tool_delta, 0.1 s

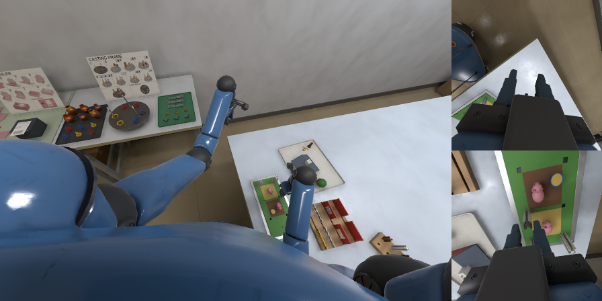R 298 755 220, 0 100 1, -97 0 -22, 25. L 13 599 567, 5 99 11, 53 -12 84, 36. Base. Camera 850, 0 85 53, 100 0 0

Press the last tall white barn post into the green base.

R508489491501500500500 L500500500
